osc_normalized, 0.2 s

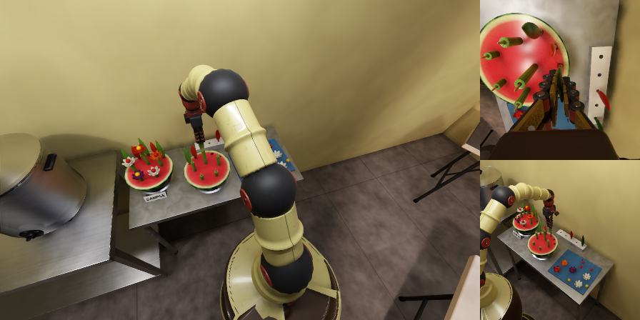R 715 -109 227, -1 1 -100, 94 -34 -1, 6. Camera 40 145 982, 47 -36 -80, -60 -80 0

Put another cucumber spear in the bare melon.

[-0.005, -0.002, -0.052, 0.000, 0.000, 0.000, 1.00]
